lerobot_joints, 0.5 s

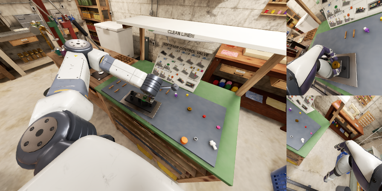R joints 72 111 -22 139 -68 86 -141, 291 -346 1195, 0 0 -100, 100 0 0, 96, tips 15 -12 123, 21 106 124, 4 106 125, -13 107 122, -28 104 102. L joints 101 56 -110 135 53 -94 117, 453 240 962, 1 -1 -100, -81 -59 0, 28, tips 14 -25 125, 24 -68 126, 6 -68 125, -10 -41 66, -22 -39 59. Torso joints 689. Base. Head 37 47. Camera 115 47 1401, 54 41 -73, 60 -80 0
{"right_j1.pos": 71.7, "right_j2.pos": 110.6, "right_j3.pos": -22.0, "right_j4.pos": 139.2, "right_j5.pos": -68.3, "right_j6.pos": 86.5, "right_j7.pos": -141.4, "right_grip.pos": 100, "right_thumb_x.pos": 15.0, "right_thumb_y.pos": -12.0, "right_thumb_z.pos": 123.1, "right_index_x.pos": 21.1, "right_index_y.pos": 105.6, "right_index_z.pos": 124.2, "right_middle_x.pos": 4.0, "right_middle_y.pos": 106.3, "right_middle_z.pos": 125.3, "right_ring_x.pos": -12.5, "right_ring_y.pos": 106.7, "right_ring_z.pos": 121.6, "right_little_x.pos": -28.1, "right_little_y.pos": 104.4, "right_little_z.pos": 102.2, "left_j1.pos": 101.3, "left_j2.pos": 55.6, "left_j3.pos": -110.0, "left_j4.pos": 134.7, "left_j5.pos": 53.3, "left_j6.pos": -94.1, "left_j7.pos": 117.0, "left_grip.pos": 29, "left_thumb_x.pos": 14.4, "left_thumb_y.pos": -25.1, "left_thumb_z.pos": 124.7, "left_index_x.pos": 23.7, "left_index_y.pos": -67.8, "left_index_z.pos": 125.6, "left_middle_x.pos": 6.1, "left_middle_y.pos": -67.8, "left_middle_z.pos": 125.2, "left_ring_x.pos": -9.8, "left_ring_y.pos": -40.5, "left_ring_z.pos": 66.1, "left_little_x.pos": -21.7, "left_little_y.pos": -39.5, "left_little_z.pos": 59.1, "t1.pos": 689.4, "forward.pos": 0.0, "left.pos": 0.0, "turn_left.pos": 0.0, "pan.pos": 37.0, "tilt.pos": 47.0}

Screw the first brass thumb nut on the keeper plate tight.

{"right_j1.pos": 71.8, "right_j2.pos": 110.7, "right_j3.pos": -22.2, "right_j4.pos": 139.2, "right_j5.pos": -68.2, "right_j6.pos": 86.4, "right_j7.pos": -141.5, "right_grip.pos": 100, "right_thumb_x.pos": 14.9, "right_thumb_y.pos": -12.0, "right_thumb_z.pos": 123.1, "right_index_x.pos": 21.1, "right_index_y.pos": 105.6, "right_index_z.pos": 124.3, "right_middle_x.pos": 3.9, "right_middle_y.pos": 106.3, "right_middle_z.pos": 125.3, "right_ring_x.pos": -12.6, "right_ring_y.pos": 106.7, "right_ring_z.pos": 121.6, "right_little_x.pos": -28.1, "right_little_y.pos": 104.3, "right_little_z.pos": 102.2, "left_j1.pos": 101.1, "left_j2.pos": 54.2, "left_j3.pos": -109.5, "left_j4.pos": 133.9, "left_j5.pos": 54.9, "left_j6.pos": -96.3, "left_j7.pos": 119.6, "left_grip.pos": 28, "left_thumb_x.pos": 14.5, "left_thumb_y.pos": -25.3, "left_thumb_z.pos": 124.7, "left_index_x.pos": 23.7, "left_index_y.pos": -67.7, "left_index_z.pos": 125.7, "left_middle_x.pos": 6.0, "left_middle_y.pos": -67.6, "left_middle_z.pos": 125.2, "left_ring_x.pos": -9.8, "left_ring_y.pos": -40.5, "left_ring_z.pos": 66.2, "left_little_x.pos": -21.7, "left_little_y.pos": -39.5, "left_little_z.pos": 59.0, "t1.pos": 689.5, "forward.pos": 0.1, "left.pos": 0.1, "turn_left.pos": 0.0, "pan.pos": 36.9, "tilt.pos": 47.0}
